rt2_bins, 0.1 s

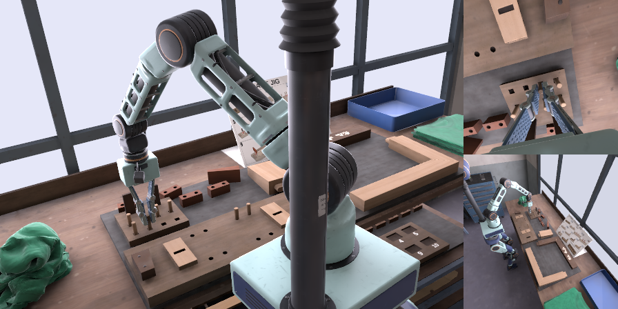R 543 154 74, 0 0 -100, 9 100 0, 11. Base. Camera -449 490 731, 76 -49 -43, -56 -82 -7

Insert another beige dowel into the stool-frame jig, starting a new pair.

0 123 123 134 128 128 128 255 128 128 128
